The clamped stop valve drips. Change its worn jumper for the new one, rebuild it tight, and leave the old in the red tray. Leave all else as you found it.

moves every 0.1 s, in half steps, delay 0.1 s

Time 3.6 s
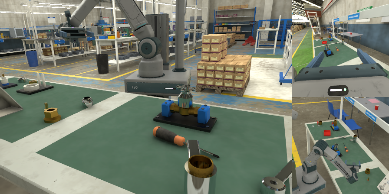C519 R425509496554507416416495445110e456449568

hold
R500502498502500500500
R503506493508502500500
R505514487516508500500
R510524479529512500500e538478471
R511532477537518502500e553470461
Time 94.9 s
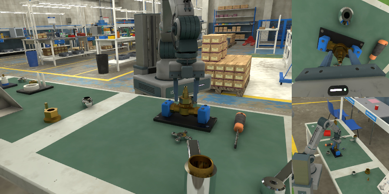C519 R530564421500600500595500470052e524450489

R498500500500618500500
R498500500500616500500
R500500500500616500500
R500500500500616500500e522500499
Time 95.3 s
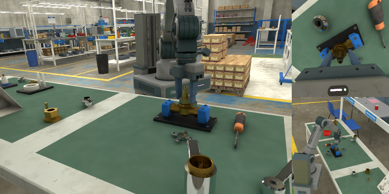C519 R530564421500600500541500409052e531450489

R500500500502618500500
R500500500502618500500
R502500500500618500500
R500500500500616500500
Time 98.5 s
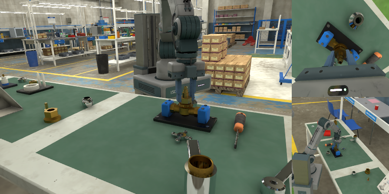C519 R530564421500600500594500533036e521451489

R501498498500386498500
R501498498500386498500
R501498498500386498500
R501498498500386498500e461512499
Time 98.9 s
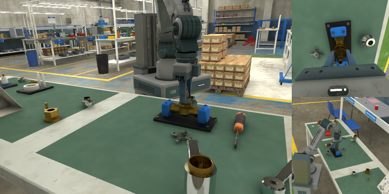C519 R530564421500600500541500591036e514452488

R502498500500386498500
R502498500500386498500
R502498500500386500500
R502498500500386500500
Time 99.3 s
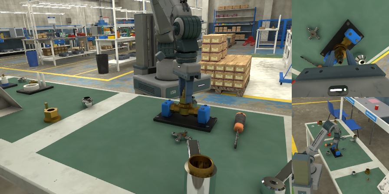C519 R530564421500600500462500592036e507454488

R502498500500386498500e454518494
R502498500500386498500
R502498500500386500500
R502498500500386500500
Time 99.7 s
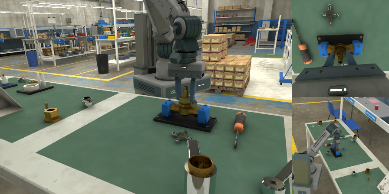C519 R530564421500600500403500526036e497458487

R502498500500390498500
R502498500500410498500
R502498500500430500500e457530493
R502498500500442498500e449538491
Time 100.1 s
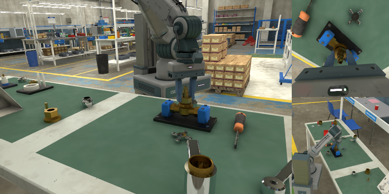C519 R530564421499600500408500461036e488463485

R502498500500448498500e429562486
R502498500500466498500e442554489
hold
hold
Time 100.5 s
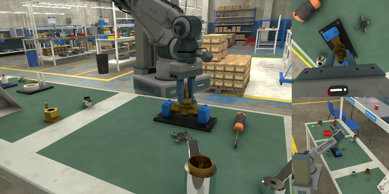C519 R530564421499600500421500439036e479472483

hold
R502498500500500498516
hold
hold
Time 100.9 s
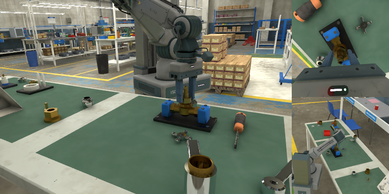C519 R530563420500600500421500439052e479472483

R500500500
R500500500500526500500
R500500500500570500500
R500500502500604500500e535466508
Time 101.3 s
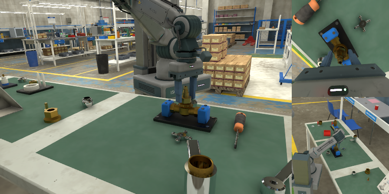C519 R530563420500600500410500457052e481470484

R500500502500616500500
R500500500502618500500
R500500500502618500500
R500500500500616500500
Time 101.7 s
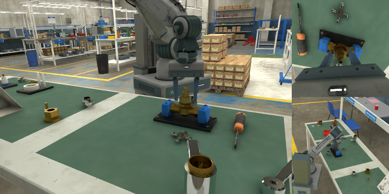C519 R530564421500600500408500539052e490463486

R500500500500616500500e543472507
R500498500500616500500
R500500500502618500500
R500500500502618500500
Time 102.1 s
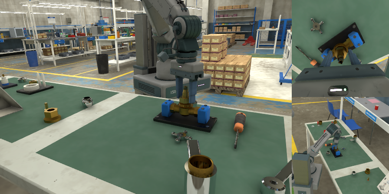C519 R530563420500600500457500590052e496458487

R500500500502616500500e538484504
R500498500500616502500
R500500500500618502500
R502500500500618500500
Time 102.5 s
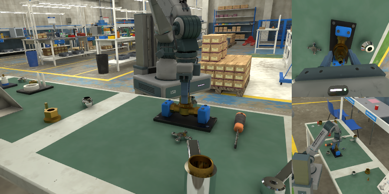C519 R530563421500600500538500592052e505454488

R500500500500616500500e530490503
R498500500500616500500
R498500500500616500500
R502500500502618500500
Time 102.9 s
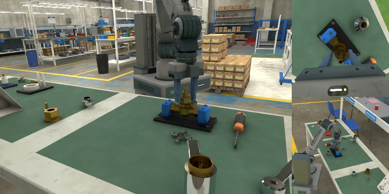C519 R530563420500600500597500524052e514452489

R500500502502618500500
R500500500500616500500
R500498500500616500500
R500498500500618500500e523498503
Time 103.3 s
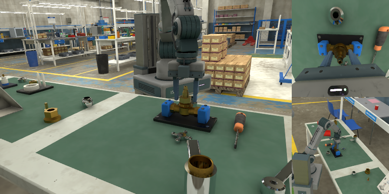C519 R530563421500600500588500452052e520451489

R500500500500618500500
R498502500500616500500
R500500500500616500500
R500500500500616500500
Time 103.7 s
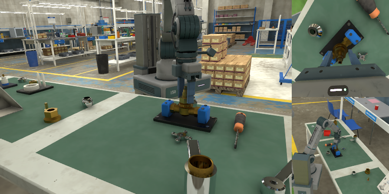C519 R530563421500600500523500403052e525450489

R500500500500618500500
R500500500500618500500e525500500
R500500500500618500500
R500500500500592500500
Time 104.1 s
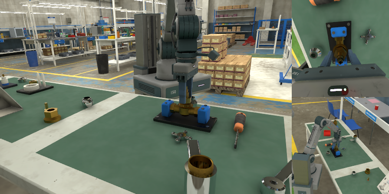C519 R530563420500600500435500424052e533450489

R500500502500546500500
hold
hold
R500500500500500500500
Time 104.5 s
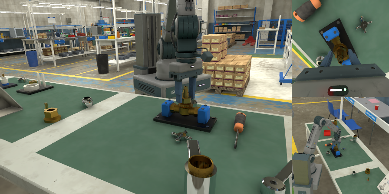C519 R530563421500600500421500439052e534450490

hold
hold
R500498500500500500460
R502500500500500500460
R500500500500500500463
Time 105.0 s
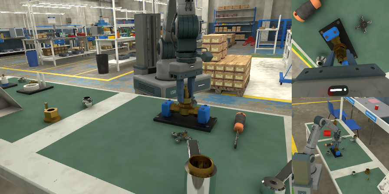C519 R530563421500600500420500440035e534450490

hold
R500500500500474500500
R502500500500432500500
R502500500500398500500
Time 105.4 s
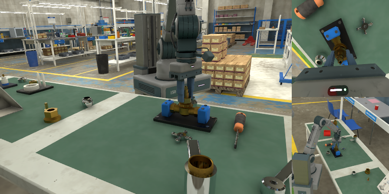C519 R530563421500600500435500424036e533450490

R502500500500386500500e469500499
R500500500500384500500
R500500500500386500500
R502500500500386500500
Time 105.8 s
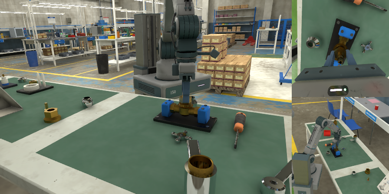C519 R530563421500600500501500400036e528450489

R502500500500384500500
R502500500500384500500e467502499
R501500498500384500500
R501500498500386500500
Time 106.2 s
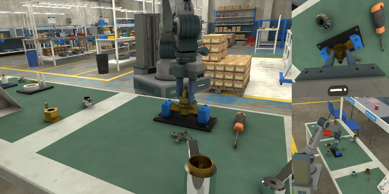C519 R530563421500600500580500440036e521451489

R501500498498386500500
R501500498498384499500
R501500498500384498500
R502500500500386498500e463506498
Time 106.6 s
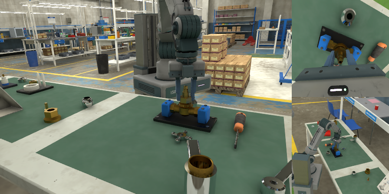C519 R530563421500600500598500518036e515452489

R502498500500386498500
R502498500500384498500
R502498500500384498500
R502498500500386498500e458514497
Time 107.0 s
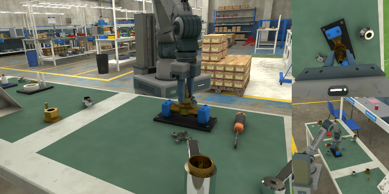C519 R530563421499600500554500584036e508453488

R502498500500386498500
R502498500500384498500
R502498500500384498500
R502498500500386498500e454522494
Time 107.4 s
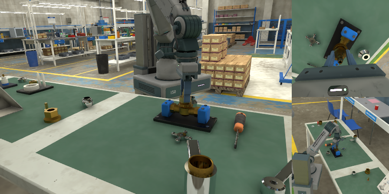C519 R530563421499600500475500597036e500456488

R502498500500386498500
R502498500500384498500
R502496500500384498500
R502496500500386498500e451534493
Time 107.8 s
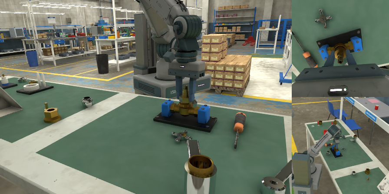C519 R530563421499600500412499548036e491461486

R502494500500386498500
R502494500500386498500
R502492500500384498500
R502494500500410500500
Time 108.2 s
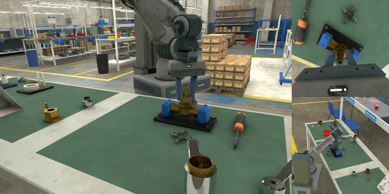C519 R530562421500600500405500468036e482468485

R501500498500454500500
R500500500500486500500
hold
hold
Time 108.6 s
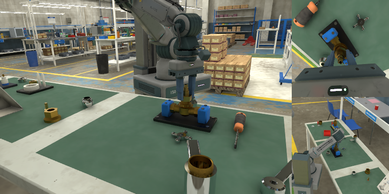C519 R530562421500600500414500449036e480470484

R500466500500514500500
R493440496500528500500e508474525
R464454479500550500500e502482518
R433498460500566500500
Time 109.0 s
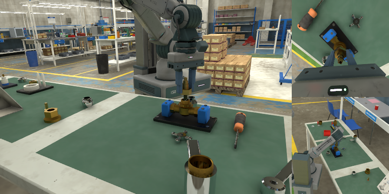C519 R528554419500600500406500466036e481467487

R415538450500570500500
R417560451500566500500
R424574456500560500500
R433582460500556500500
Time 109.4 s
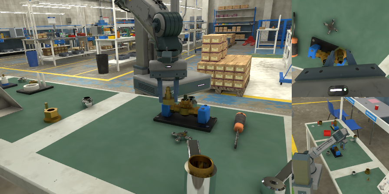C519 R513563410500600500400500508036e479470485

R452580472500544500500
R472570484498532500500
R488552494498522500500e494526483
R498536499500514500500
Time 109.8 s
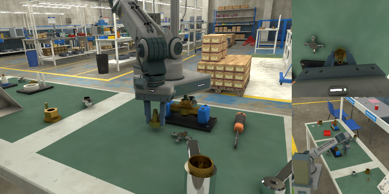C519 R504580405500600500408500539036e477480478

R500518502
R502506500
R502502501500500500500
hold
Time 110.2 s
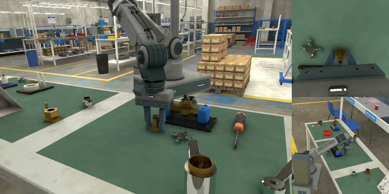C519 R504582405500600500409500541036e477481477

R500502500500500500513
hold
hold
R502500501
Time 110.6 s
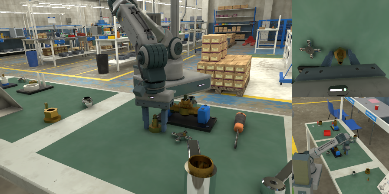C519 R504582405500600500409500541049e477481476

R502494501
R500464500
R500432502498500500500
R510408508493504506500
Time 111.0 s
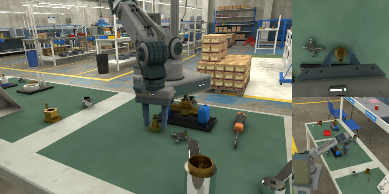C519 R504577405500600500409500541049e478480477

R524404515487508513500
R538422524480512519500e557416550
R548444530472514523500e571418549
R551462533471514525500
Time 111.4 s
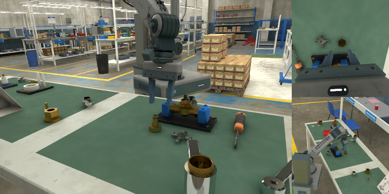C519 R510559409487598486413495548049e489461489

R551468533469514526500
R551472533469516524500
R551474533466516522500
R551476533466514522500
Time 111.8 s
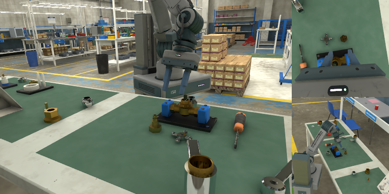C519 R521553416468589467419493559049e509448498

R551480535466514522500
R551484533466514522500e554490504
R548492530468514520500
R533506517471510515500
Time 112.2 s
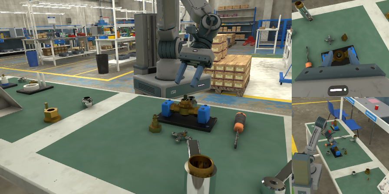C519 R530550422453574452425496566049e519444501

R515518505478508511500
R504518499489504505500
hold
hold
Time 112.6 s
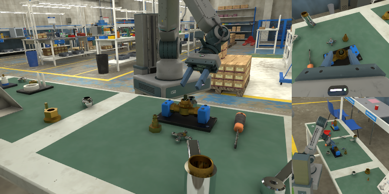C519 R534552423447564445428500569049e524447495

hold
hold
R492512494500500500481
R485524489
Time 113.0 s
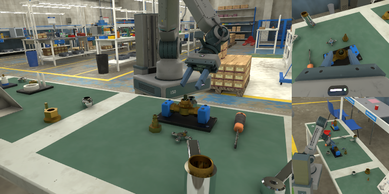C519 R533553423447564445428500570047e523448494

R480532486
R483528488
R488522491
R490516490
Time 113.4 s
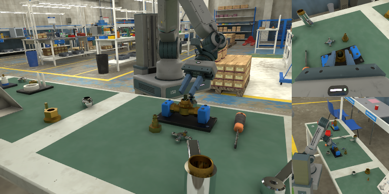C519 R530559421447564445428500570030e521451488

hold
hold
R500500500
hold
